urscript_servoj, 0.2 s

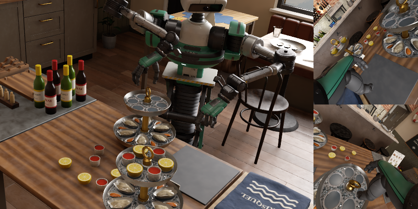R joints 130 35 -115 119 -95 100 -50, 432 -152 324, 3 -4 -100, 57 -82 5, 69, tips 15 5 124, 23 88 126, 6 90 125, -10 40 66, -22 39 60. L joints 95 52 -98 95 96 -48 -9, 542 144 220, -1 1 -100, -65 76 1, 50, tips 15 -14 125, 24 -79 125, 6 -79 125, -10 -40 66, -21 -39 60. Torso joints 322. Base. Camera 2010 170 1061, -87 -15 -46, -21 97 9
servoj([2.2662, 0.6126, -2.0087, 2.0684, -1.6585, 1.7532, -0.8802]) # right
rq_move(72) # right
set_thumb([0.015, 0.005, 0.124]) # right
set_index([0.023, 0.088, 0.126]) # right
set_middle([0.006, 0.090, 0.125]) # right
set_ring([-0.010, 0.040, 0.066]) # right
set_little([-0.022, 0.039, 0.060]) # right
servoj([1.6648, 0.9069, -1.7033, 1.6617, 1.6786, -0.8376, -0.1486]) # left
rq_move(121) # left
set_thumb([0.015, -0.014, 0.125]) # left
set_index([0.024, -0.079, 0.125]) # left
set_middle([0.006, -0.079, 0.125]) # left
set_ring([-0.010, -0.040, 0.066]) # left
set_little([-0.021, -0.039, 0.060]) # left
set_torso([0.322])
set_base([0.000, 0.000, 0.0000])

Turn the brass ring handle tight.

servoj([2.2622, 0.6096, -2.0040, 2.0626, -1.6533, 1.7496, -0.8800]) # right
rq_move(132) # right
set_thumb([0.015, 0.019, 0.124]) # right
set_index([0.023, 0.077, 0.126]) # right
set_middle([0.006, 0.078, 0.125]) # right
set_little([-0.021, 0.039, 0.060]) # right
rq_move(120) # left
set_thumb([0.015, -0.014, 0.124]) # left
set_index([0.024, -0.079, 0.126]) # left
set_ring([-0.010, -0.040, 0.065]) # left
set_base([0.000, 0.000, -0.0003])
